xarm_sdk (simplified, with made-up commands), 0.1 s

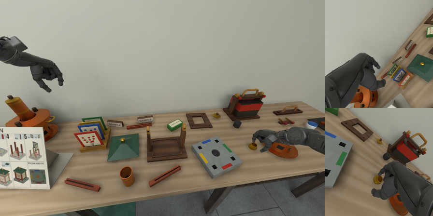R 588 -414 88, -1 0 -100, 97 26 -1, 30, tips 15 16 125, 15 78 125, 6 44 74, -10 40 66, -22 39 60. L 433 531 433, 0 0 -100, -100 0 0, 24, tips 15 -20 125, 15 -73 125, 6 -43 74, -10 -40 66, -22 -39 60. Base. Camera 79 16 660, 78 16 -61, 20 -98 0
right.set_servo_cartesian([587.6, -413.8, 88.0, -179.6, 0.0, 104.9])
right.set_gripper_position(267)
right.move_thumb(15.0, 15.7, 124.5)
right.move_index(15.2, 78.1, 125.4)
right.move_middle(6.2, 43.6, 74.2)
right.move_ring(-10.0, 40.1, 66.5)
right.move_little(-21.7, 39.0, 60.0)
left.set_servo_cartesian([432.7, 530.8, 432.6, -179.9, 0.3, -90.1])
left.set_gripper_position(209)
left.move_thumb(15.2, -19.9, 124.5)
left.move_index(15.4, -73.5, 125.3)
left.move_middle(6.2, -43.4, 74.4)
left.move_ring(-9.8, -39.7, 66.2)
left.move_little(-21.6, -39.4, 59.6)
base.move(0.0, 0.0, 0.0)

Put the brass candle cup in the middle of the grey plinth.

right.set_servo_cartesian([589.5, -412.8, 87.6, -179.5, -0.1, 105.0])
right.set_gripper_position(266)
right.move_thumb(15.0, 15.2, 124.5)
right.move_index(15.2, 78.0, 125.0)
right.move_middle(6.2, 43.7, 73.6)
right.move_ring(-10.3, 40.0, 66.1)
right.move_little(-21.1, 38.6, 59.5)
left.set_servo_cartesian([434.2, 531.5, 431.1, -180.0, 0.2, -90.0])
left.set_gripper_position(204)
left.move_thumb(15.2, -20.1, 124.5)
left.move_index(15.2, -73.8, 125.4)
left.move_middle(6.5, -43.7, 74.6)
left.move_ring(-9.8, -39.6, 66.1)
left.move_little(-21.4, -39.5, 59.1)
base.move(12.4, -44.3, 2.5)
